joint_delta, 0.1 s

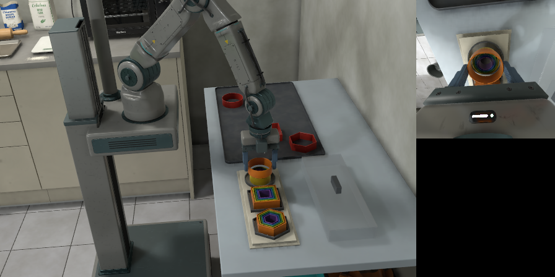R joints 31 37 -7 115 8 29 46, 427 -275 66, -1 0 -100, 100 0 -1, 77. Torso joints 550. Base. Camera 254 -1524 949, 1 85 -52, 100 -5 -6

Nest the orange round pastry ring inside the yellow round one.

R504520504499504481496495 B500500500
